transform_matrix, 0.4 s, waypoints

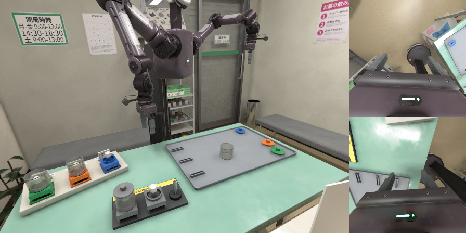R 69 -452 134, 0 0 -100, -85 52 0, 72. L 483 285 376, 0 0 -100, 0 -100 0, 110. Base. Camera 465 -1060 452, -37 86 -35, 93 38 -5
right matrix: -0.522 -0.853 0.000 0.069 -0.853 0.522 -0.004 -0.452 0.003 -0.002 -1.000 0.134; gripper: 0.072
left matrix: 1.000 0.000 -0.001 0.483 0.000 -1.000 0.001 0.285 -0.001 -0.001 -1.000 0.376; gripper: 0.110
base: 0.000 0.000 0.000

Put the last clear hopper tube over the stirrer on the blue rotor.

right matrix: -0.521 -0.853 0.002 0.152 -0.853 0.521 0.000 -0.402 -0.001 -0.002 -1.000 0.118
